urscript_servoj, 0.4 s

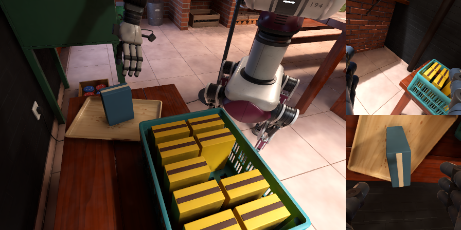R joints 156 78 40 114 -106 -61 -19, 613 -451 252, 32 -8 -94, 50 86 10, 99, tips 0 -59 145, 23 58 147, 0 58 147, -23 58 147. L joints 139 120 56 144 0 18 -1, 562 396 402, 98 -16 -15, -11 -95 28, 126, tips 0 76 145, 23 -74 147, 0 -74 147, -23 -74 147. Torso joints 54. Camera 1103 -21 594, -67 -31 -67, -45 89 5
servoj([2.7201, 1.3548, 0.6928, 1.9906, -1.8451, -1.0598, -0.3371]) # right
rq_move(55) # right
set_thumb([0.000, -0.059, 0.145]) # right
set_index([0.023, 0.058, 0.147]) # right
set_middle([0.000, 0.058, 0.147]) # right
set_ring([-0.023, 0.058, 0.147]) # right
servoj([2.4181, 2.0986, 0.9779, 2.5111, -0.0083, 0.3225, -0.0161]) # left
rq_move(0) # left
set_thumb([0.000, 0.076, 0.145]) # left
set_index([0.023, -0.074, 0.147]) # left
set_middle([0.000, -0.074, 0.147]) # left
set_ring([-0.023, -0.074, 0.147]) # left
set_torso([0.054])

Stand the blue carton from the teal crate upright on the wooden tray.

servoj([2.7295, 1.3600, 0.6993, 2.0001, -1.8405, -1.0771, -0.3371]) # right
rq_move(53) # right
set_ring([-0.023, 0.059, 0.147]) # right
servoj([2.4161, 2.0998, 0.9835, 2.5131, -0.0057, 0.3226, -0.0165]) # left
